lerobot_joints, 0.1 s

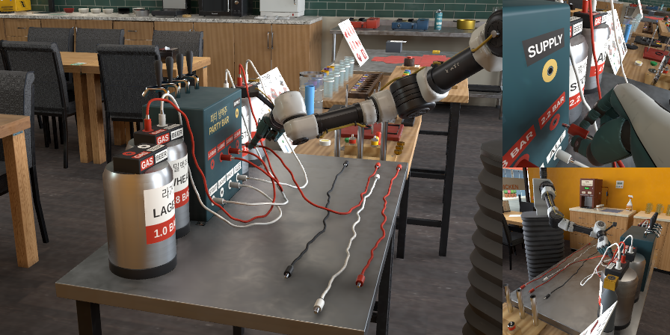R joints 1 57 69 1 -72 134, 333 -787 151, 36 -43 -83, -59 -79 16, 5, tips 19 32 124, 16 58 125, 7 45 62, -10 43 56, -22 42 51. Torso joints 360. Base. Camera 1125 790 630, -42 -85 -30, -90 45 0
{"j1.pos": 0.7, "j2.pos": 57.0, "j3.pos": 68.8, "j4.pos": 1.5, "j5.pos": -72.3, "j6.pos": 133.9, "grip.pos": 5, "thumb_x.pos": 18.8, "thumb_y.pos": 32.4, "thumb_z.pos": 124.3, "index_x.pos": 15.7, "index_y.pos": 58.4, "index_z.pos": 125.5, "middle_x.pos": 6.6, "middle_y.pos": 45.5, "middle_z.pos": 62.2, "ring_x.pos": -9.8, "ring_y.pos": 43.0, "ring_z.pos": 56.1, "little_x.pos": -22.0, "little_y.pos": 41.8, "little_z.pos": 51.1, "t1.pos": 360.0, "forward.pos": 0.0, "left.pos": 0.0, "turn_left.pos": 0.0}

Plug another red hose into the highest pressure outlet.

{"j1.pos": 1.3, "j2.pos": 57.1, "j3.pos": 67.4, "j4.pos": 1.5, "j5.pos": -69.6, "j6.pos": 131.6, "grip.pos": 0, "thumb_x.pos": 17.5, "thumb_y.pos": 39.9, "thumb_z.pos": 122.2, "index_x.pos": 16.8, "index_y.pos": 50.9, "index_z.pos": 123.2, "middle_x.pos": 6.6, "middle_y.pos": 45.5, "middle_z.pos": 62.0, "ring_x.pos": -9.9, "ring_y.pos": 42.8, "ring_z.pos": 56.2, "little_x.pos": -21.7, "little_y.pos": 41.8, "little_z.pos": 51.1, "t1.pos": 360.0, "forward.pos": 0.0, "left.pos": 0.1, "turn_left.pos": 0.0}
